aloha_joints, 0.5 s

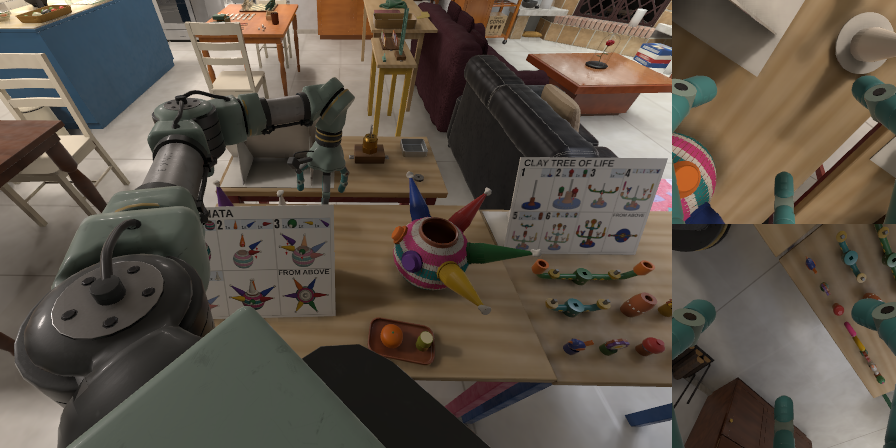R joints 122 23 -119 64 -94 111 -159, 592 -204 464, -1 0 -100, 91 -41 -1, 110, tips 0 -63 147, 55 31 147, -54 31 147. L joints 80 62 -84 82 -132 116 89, 477 470 224, -15 3 -99, -31 95 8, 109, tips 0 63 147, 54 -31 147, -54 -31 147. Torso joints 446. Base. Head 43 47. Camera 86 56 721, 50 46 -73, 68 -73 0
[1.402, 1.086, -1.474, 1.430, -2.303, 2.031, 1.561, 0.77, 0.000, 0.063, 0.147, 0.054, -0.031, 0.147, -0.054, -0.031, 0.147, 2.129, 0.405, -2.068, 1.113, -1.637, 1.939, -2.767, 0.77, 0.000, -0.063, 0.147, 0.055, 0.031, 0.147, -0.054, 0.031, 0.147, 0.446, 0.000, 0.000, 0.000, 0.748, 0.818]

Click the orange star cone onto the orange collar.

[1.463, 1.416, -1.599, 1.530, -2.388, 1.980, 0.871, 0.77, 0.000, 0.063, 0.146, 0.054, -0.032, 0.147, -0.055, -0.032, 0.147, 2.128, 0.405, -2.069, 1.109, -1.637, 1.939, -2.769, 0.78, 0.000, -0.064, 0.147, 0.055, 0.031, 0.147, -0.055, 0.031, 0.147, 0.446, 0.000, 0.000, 0.000, 0.748, 0.818]
